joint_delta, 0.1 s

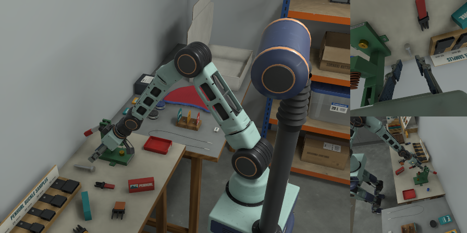R joints 5 34 7 114 -17 -7 8, 651 38 99, 63 11 -77, -16 99 0, 46. Torso joints 399. Base. Camera -209 946 1121, 40 -72 -57, -87 -49 1

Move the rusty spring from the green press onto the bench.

R591440594489476605499500 B500500500
